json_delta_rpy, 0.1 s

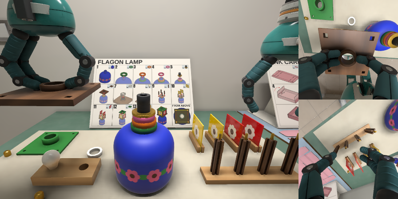R 463 -249 185, 0 0 -100, 46 89 0, 58, tips 0 -38 146, 12 36 147, -12 37 146. L 445 163 224, 0 1 -100, 3 -100 -1, 34, tips 0 26 129, 12 -25 130, -12 -26 130. Base. Head 0 17. Camera 199 0 281, 96 0 -30, 0 -100 0

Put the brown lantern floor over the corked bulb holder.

{"left": {"position": {"x": 6.9, "y": -25.9, "z": 2.6}, "rotation": {"roll": 0.1, "pitch": 0.0, "yaw": 0.2}, "grip": 0.15}}
